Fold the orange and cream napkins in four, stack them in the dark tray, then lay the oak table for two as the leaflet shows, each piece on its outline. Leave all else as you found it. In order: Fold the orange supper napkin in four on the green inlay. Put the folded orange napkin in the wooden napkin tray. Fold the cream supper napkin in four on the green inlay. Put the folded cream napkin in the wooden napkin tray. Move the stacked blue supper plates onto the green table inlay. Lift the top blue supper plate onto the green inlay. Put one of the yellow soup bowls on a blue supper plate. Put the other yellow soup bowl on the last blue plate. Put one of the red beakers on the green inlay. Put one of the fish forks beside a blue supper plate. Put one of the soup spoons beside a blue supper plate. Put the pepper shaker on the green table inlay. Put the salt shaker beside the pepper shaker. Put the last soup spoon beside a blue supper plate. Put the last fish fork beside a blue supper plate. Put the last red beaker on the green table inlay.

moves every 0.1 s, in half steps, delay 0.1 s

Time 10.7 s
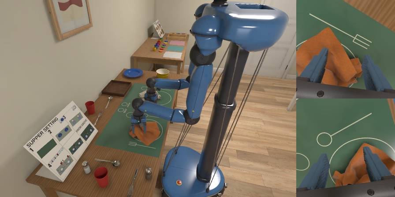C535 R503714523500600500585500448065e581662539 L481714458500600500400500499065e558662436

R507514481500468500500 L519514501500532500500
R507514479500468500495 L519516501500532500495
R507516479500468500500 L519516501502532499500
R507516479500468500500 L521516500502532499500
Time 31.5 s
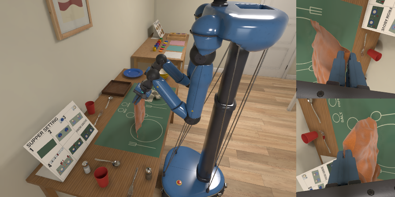C535 R491661527452587513584549477002e577662537 L475661469452587513416450522010e558662436

hold
hold
hold
hold
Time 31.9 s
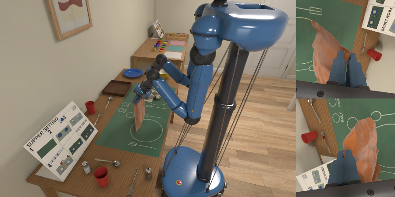C535 R491661527452587513584549477002e577662537 L475661469452587513416450522010e558662436

hold
hold
hold
R509500502 L508500498
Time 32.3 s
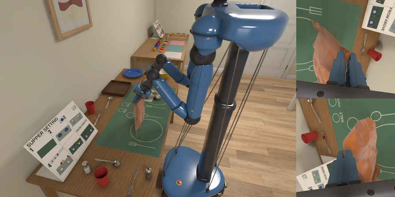C535 R491661527452587513584549477002e577662537 L475661469452587513416450522010e558662436

R519502503 L518502497499500498500
R533506507499500498500 L530506496497500497500
R542512511499500496500 L538512494496500495500
R542516511498500494500 L537518492498502494500
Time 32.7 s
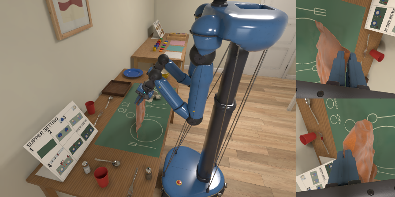C535 R496662529453587512585548477002e581662539 L480662468453588512415452523010e561662435

R536518511498500494500 L531522493498500494500
R525522508499502496500 L522522496498500494500
R516526504499502496500 L513524496498500494500
R507530502498500494500 L506530498498500494500
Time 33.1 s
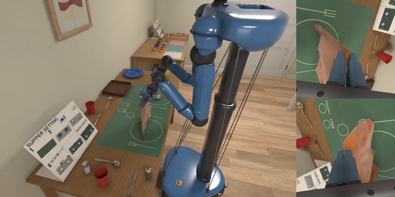C535 R503666530456589512586546476002e590662541 L486666467457589511414455524010e567661431

R499534502498500492500 L500534500498500494500
R494538502498500492500 L496538501498500494500
R492542502498500494500 L492542502498500494500
R490540503498500494500 L490540503498500494500
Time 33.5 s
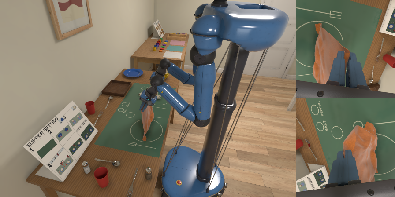C535 R503675531461592510588540476002e592662542 L486675467462592510411460524010e570661430

R488536503 L488536503498500494500
R485532504499500498500 L485532504
R481530505 L481530505
R475528507499500498500 L475528507500500500500
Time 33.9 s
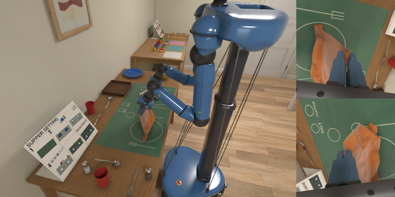C535 R500683532464593510589537475002e592662542 L483683468465593509410464525010e569661431

R473526507 L473526507499500498500
R471526508 L471526508
R469526509500500500500 L469526509
R469524509499500498500 L467524509499500498500
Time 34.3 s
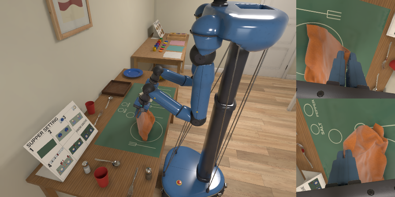C535 R494689533465593510590536475002e589662541 L476689470466594509410465525010e565662433

R467524509 L467524509
R467524509 L467524509
R469524509500500500500 L469524509
R471524508 L471524508
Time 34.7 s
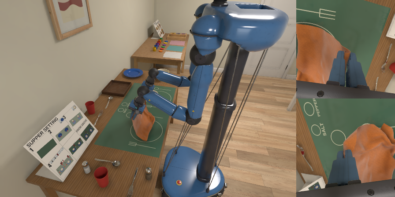C535 R486695535466594509590535475002e583662540 L469695472467594508409466525010e559662436

R469522509 L471522508
R469522509 L471522508
R471524508 L469524509
R469524509501500502500 L469524509501500502500
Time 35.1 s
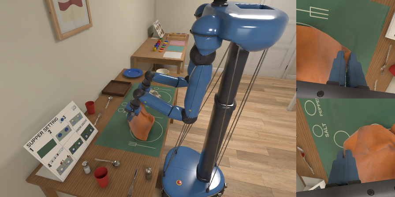C535 R479701537466594509590535476002e578662539 L462700474467594508409466525010e554662438

R469522509 L469522509
R469522509501500502500 L469522509501500502500
R469522509 L469522509
R469520509501500502500 L469522509501500502500
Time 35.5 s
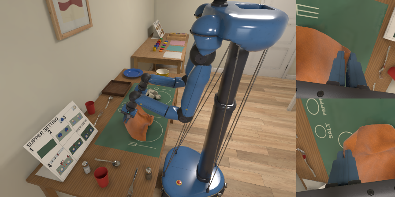C535 R472706539465593510590536476002e573661539 L455706476466594509410465525010e549662440

R469522509 L467520509
R467522509501500502500 L469520509501500502500
R467520509501500504500 L467520509
R469518509 L467520509501500504500
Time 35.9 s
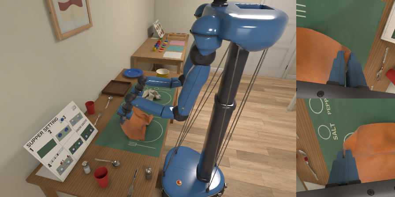C535 R466711541465593510590537476002e566660539 L449710477465593509410464525010e543661442

R469520509501500504500 L467520509502500506500
R467520507500500506500 L469520507502500506500
R465518510500500508500 L467518507502500508500
R465516510502500508500 L465518510502500508500
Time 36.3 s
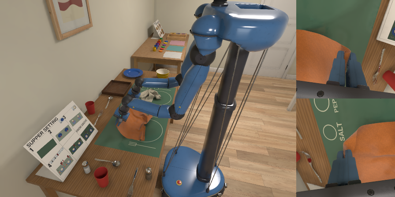C535 R457716543461591510588540476002e561658539 L440716480461592510412460524010e538659444

R467518509502500508500 L465516510502500508500
R467518509502500508500 L467516509502500506500
R469516509502500506500 L469516509502500506500
R477510506502500506500 L477512506502500506500
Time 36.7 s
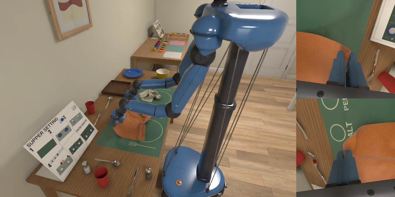C535 R450720545456589511586545477002e556657540 L432720482457589511414455524010e532658446

R487506504 L487506504
R494502502
L500498500
hold
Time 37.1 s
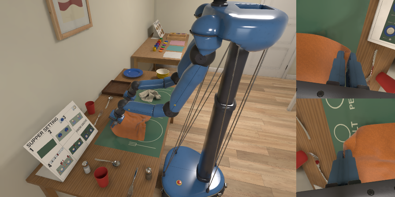C535 R447721546454588512585547477002e552655540 L430721482455589512415454523010e530657447

hold
R504496499 L506496498
R510490499 L512492499
R520484499499502498500 L522486496
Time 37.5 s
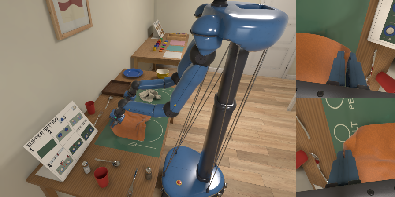C535 R447721546454588512585547477002e553656540 L430721482455589512415454523010e530657447

R530480496499502496500 L531482493499502498500
R534482495499500496500 L535482492499502496500
R534486495499500496500 L537486492499500496500
R535492492 L537492490
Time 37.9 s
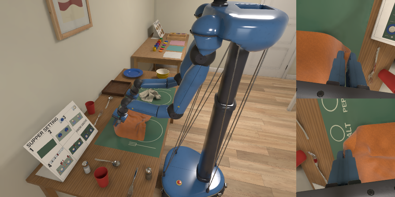C535 R454717545457589512586545476002e558658540 L437717481457589512414455524010e536659445

R535498490499500498500 L537498490501500498500
R539500489501500496500 L539502489501500496500
R540500489 L540502489499500496500
R540502489499500498500 L540500489
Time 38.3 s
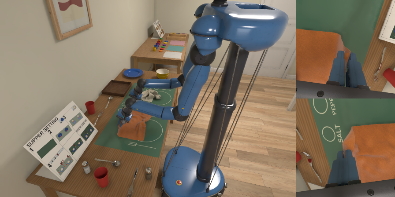C535 R462716543459590512587543476002e565660539 L446717479459590512413457524010e543661442

R540504489499500496500 L540502489499500498500
R539504491 L539504489499500496500
R537504492499500496500 L537506490499500496500
R537510490499500496500 L537508490499500496500
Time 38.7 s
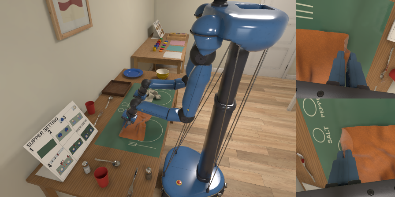C535 R471717541461591511588541476002e573661539 L455717476461591511412459524010e551662439

R539514489498500494500 L539514489498500494500
R537518490498500494500 L537518490498500494500
R537522490498502494500 L535522490498500494500
R533524491498502494500 L533524491498500494500
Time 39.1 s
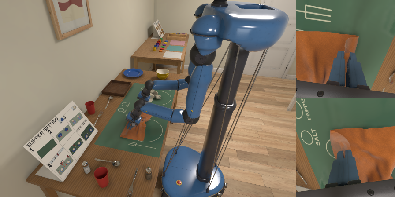C535 R479721538464593510590537476002e579662540 L463721474464593510410463524010e557662437

R533526491498500494500 L533526491498500494500
R531526491498500494500 L531526491498500494500
R531526491498500492500 L531526491498500494500
R529528492498500492500 L529528492498500492500
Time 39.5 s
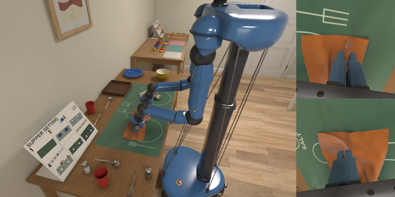C535 R487726536469595509591533475002e584662540 L470726472468594509409467525010e561662435

R525526493496500493500 L527528493498500492500
R517520495 L519520495498500494500
R512514499499500496500 L512512497
L504506499
